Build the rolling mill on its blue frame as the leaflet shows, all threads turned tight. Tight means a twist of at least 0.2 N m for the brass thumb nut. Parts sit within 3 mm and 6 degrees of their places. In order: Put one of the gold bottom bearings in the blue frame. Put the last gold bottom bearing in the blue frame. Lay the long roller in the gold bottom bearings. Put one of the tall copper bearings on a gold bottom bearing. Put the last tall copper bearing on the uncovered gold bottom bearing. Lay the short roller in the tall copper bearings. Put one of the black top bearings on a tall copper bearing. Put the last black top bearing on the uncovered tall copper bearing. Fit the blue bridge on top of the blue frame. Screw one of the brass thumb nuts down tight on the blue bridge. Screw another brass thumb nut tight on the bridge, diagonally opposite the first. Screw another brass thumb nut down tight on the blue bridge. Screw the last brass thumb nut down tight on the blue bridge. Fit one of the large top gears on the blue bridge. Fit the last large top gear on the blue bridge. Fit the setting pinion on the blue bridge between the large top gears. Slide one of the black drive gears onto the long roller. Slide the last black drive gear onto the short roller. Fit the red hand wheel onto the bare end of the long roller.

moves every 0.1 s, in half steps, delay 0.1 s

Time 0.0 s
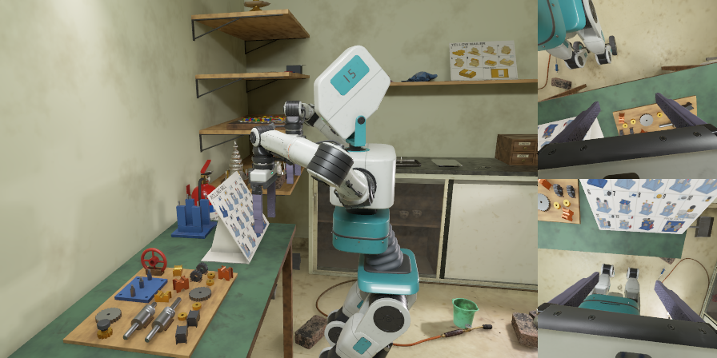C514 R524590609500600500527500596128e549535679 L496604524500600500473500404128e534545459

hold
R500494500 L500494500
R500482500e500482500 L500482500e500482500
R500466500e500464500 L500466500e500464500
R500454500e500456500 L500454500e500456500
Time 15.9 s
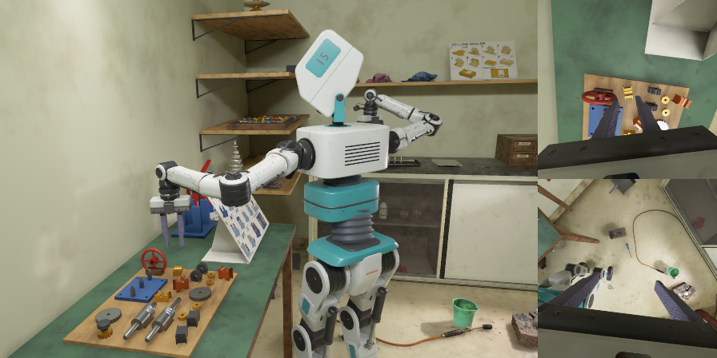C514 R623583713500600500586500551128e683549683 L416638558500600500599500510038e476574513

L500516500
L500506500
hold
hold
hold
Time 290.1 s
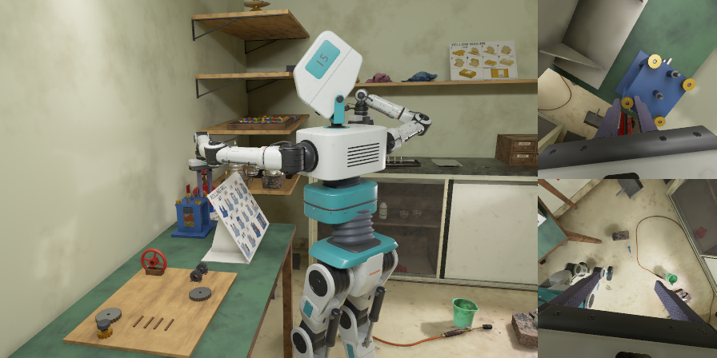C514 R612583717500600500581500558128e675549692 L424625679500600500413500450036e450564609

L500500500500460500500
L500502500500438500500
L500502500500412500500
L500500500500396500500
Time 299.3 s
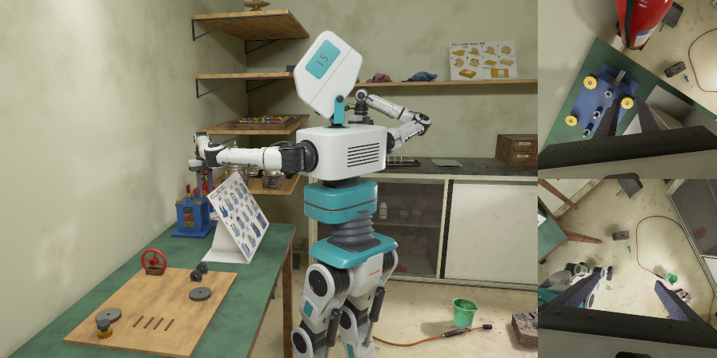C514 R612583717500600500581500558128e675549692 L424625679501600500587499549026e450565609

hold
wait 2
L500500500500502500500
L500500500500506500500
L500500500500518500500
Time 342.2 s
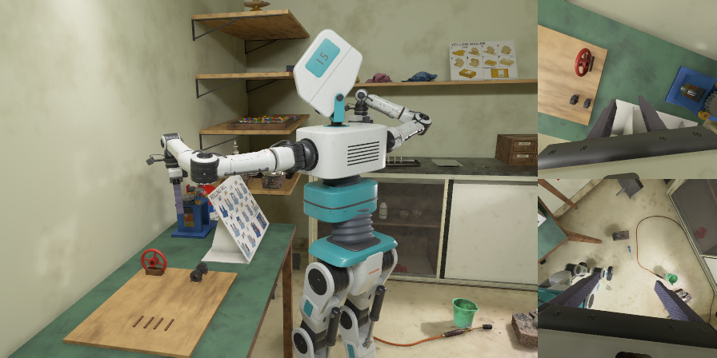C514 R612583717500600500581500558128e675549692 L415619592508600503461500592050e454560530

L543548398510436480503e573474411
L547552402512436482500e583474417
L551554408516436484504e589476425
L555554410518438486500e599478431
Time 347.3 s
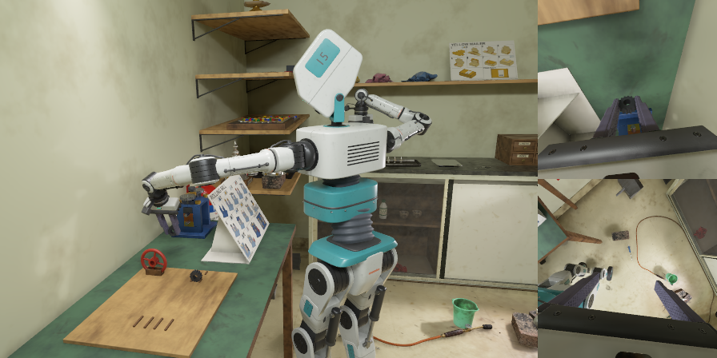C514 R612583717500600500581500558128e675549692 L402644618509590543402501519035e448564540

L519510602498500502500e473500562
L515510586
L511512562
L510520538
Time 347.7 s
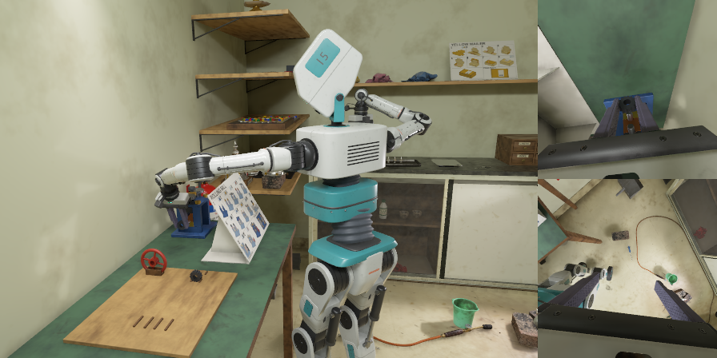C514 R612583717500600500581500558128e675549692 L405647637508591541402500519035e444565552

L504512520
L502504512
hold
hold
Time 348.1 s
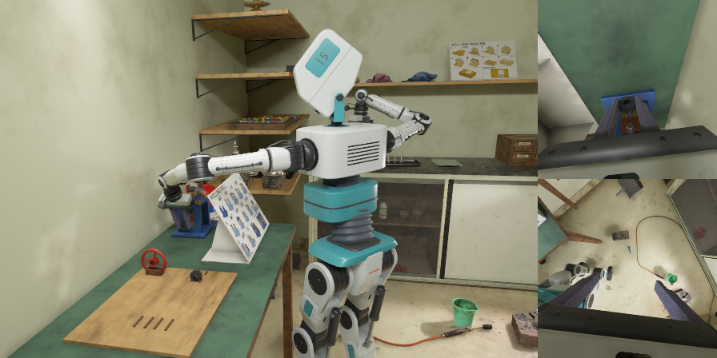C514 R612583717500600500581500558128e675549692 L406649641508591542402500519035e443566555

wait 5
L500498502
L500496506500498500500
L502496510
L504498512
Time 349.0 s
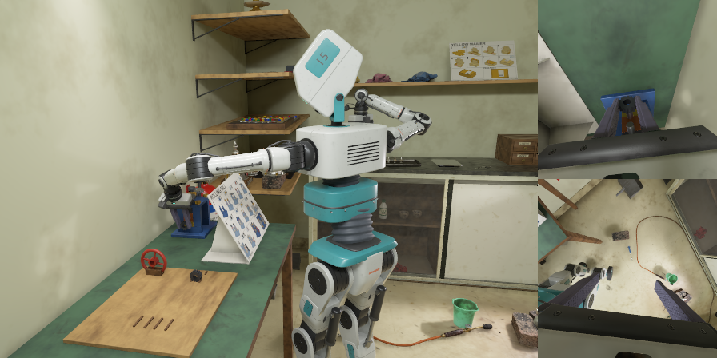C514 R612583717500600500581500558128e675549692 L406649641508591542402500518035e443566555

L502498512
L502498512
L502500512
L502500510
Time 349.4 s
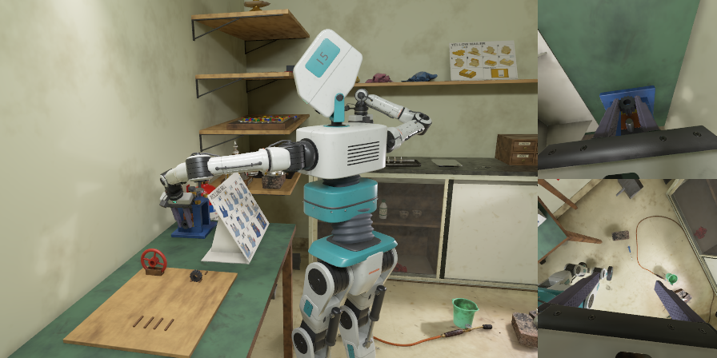C514 R612583717500600500581500558128e675549692 L406649644508591542402500518035e443566557

L502498512
L502498512
L502498512
L502498512
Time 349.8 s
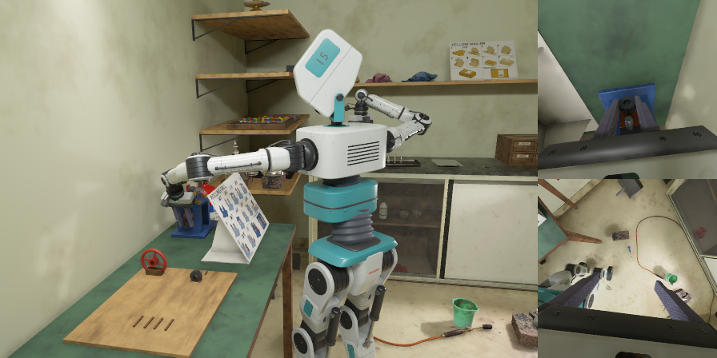C514 R612583717500600500581500558128e675549692 L407649647508591542402500518035e442566559

L502498510
L502498510
hold
hold
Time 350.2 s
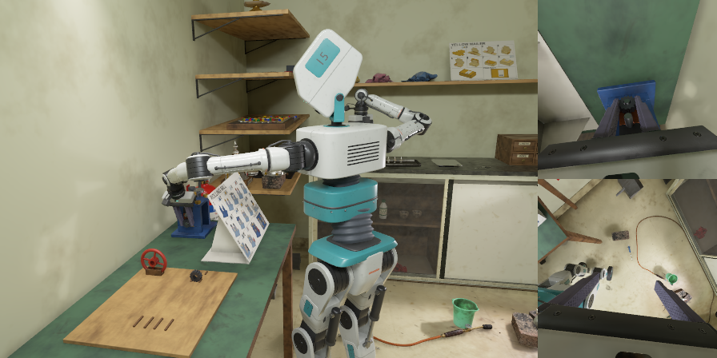C514 R612583717500600500581500558128e675549692 L407649649508591542402500518035e442566561

hold
L500498500500500500513
hold
hold
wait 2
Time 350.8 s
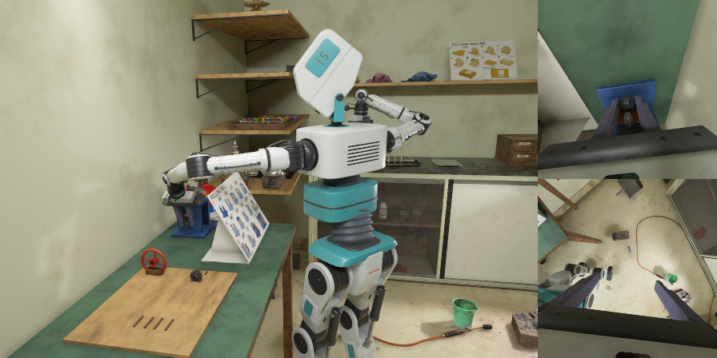C514 R612583717500600500581500558128e675549692 L407648649508591542402500518048e442566561

hold
L500492496
L498474486
L496454476
L494440466
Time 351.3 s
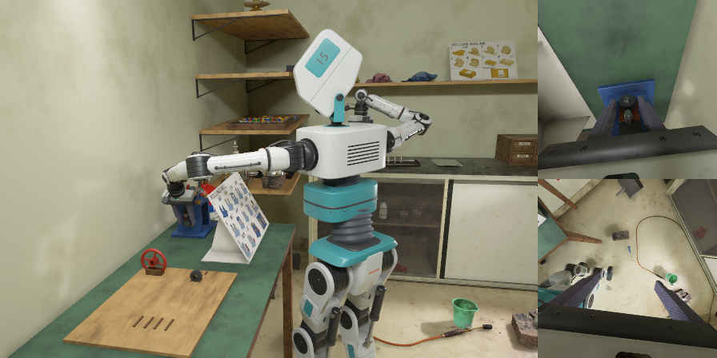C514 R612583717500600500581500558128e675549692 L407644647507591542402500518048e442564557

L488436452498500498500
L485442432496500496500
L485452410
L491460394
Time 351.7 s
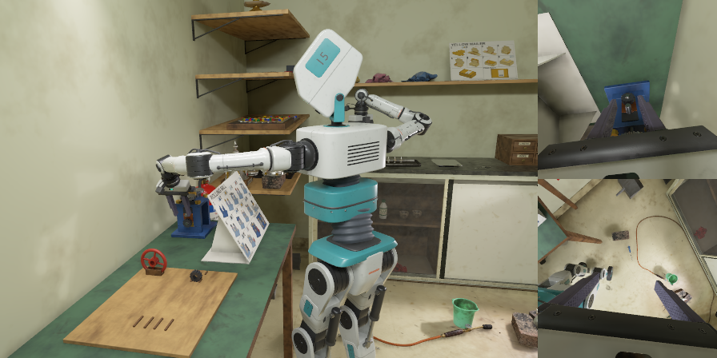C514 R612583717500600500581500558128e675549692 L405633637508591540402501517048e444562550

L497464384498502498503
L501466382
L505472382
L509478382
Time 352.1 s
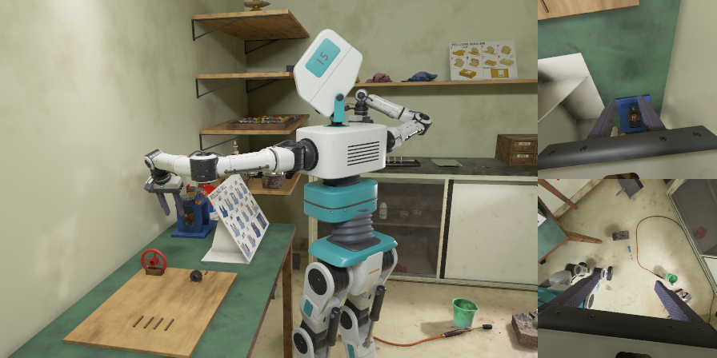C514 R612583717500600500581500558128e675549692 L404623608509591540402502518049e454562529

L515486380e553510436
L525498382e559514436
L535512384e569516435
L543526390502502500500e570514441
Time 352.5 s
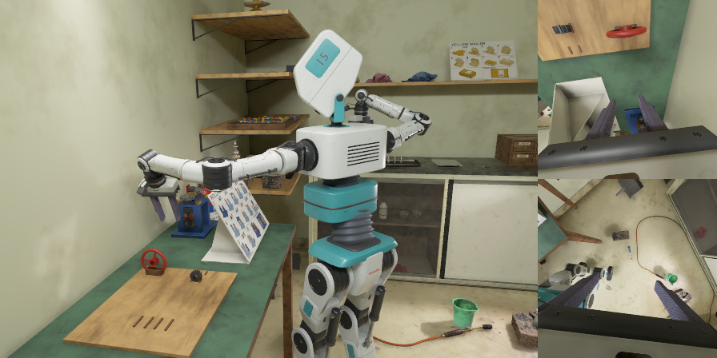C514 R612583717500600500581500558128e675549692 L408621582509591540402502518051e468564514

L551538396502502500503e576516445
L557546402e578512451
L559550406500500500504e582514457
L559552408e578510465
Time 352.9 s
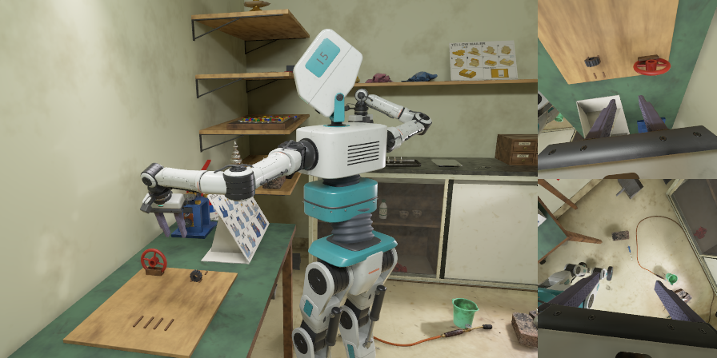C514 R612583717500600500581500558128e675549692 L420630559509591541402501519052e486568503

L557550410500500502500e572512473
L555548414e568512479
L545544436500502500500e552508486
L524542472e520510496
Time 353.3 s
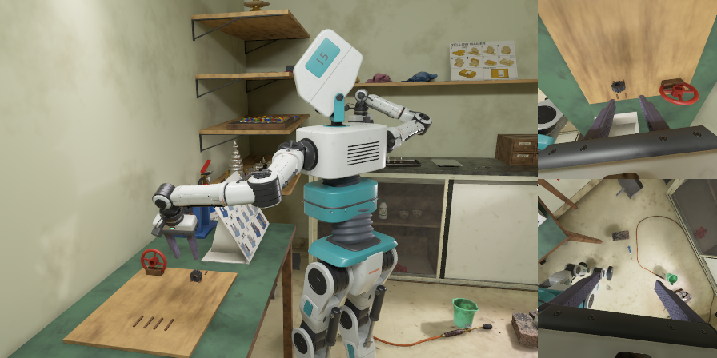C514 R613583717500600500581500558128e675549692 L432641540508591541402500519055e501570498

L508534500
L502522506
L502510504
hold
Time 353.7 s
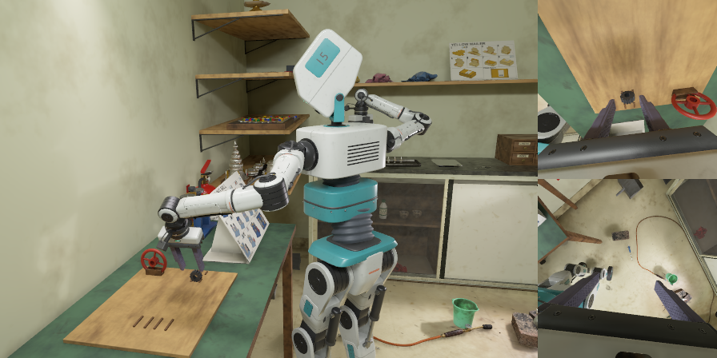C514 R612583717500600500581500558128e675549692 L434648539508591541402500520055e501572498

hold
hold
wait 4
L500514506
L500526512
